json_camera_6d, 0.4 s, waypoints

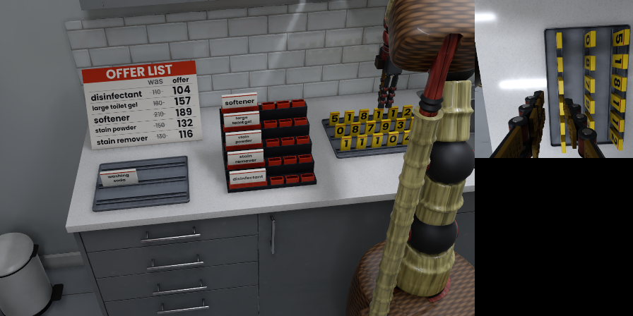R 493 -197 1665, 3 77 64, -10 -63 77, 26. Base. Camera 1142, -3 -77 -63
{"arm": {"position": [0.493, -0.197, 1.665], "rotation": [-0.994, 0.086, -0.064, -0.104, -0.631, 0.769], "gripper": 0.026}, "base": [0.000, 0.000, 0.000]}

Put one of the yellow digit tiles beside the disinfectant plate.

{"arm": {"position": [0.508, -0.153, 1.733], "rotation": [-0.995, 0.083, -0.060, -0.098, -0.626, 0.773], "gripper": 0.026}, "base": [0.000, 0.000, 0.000]}
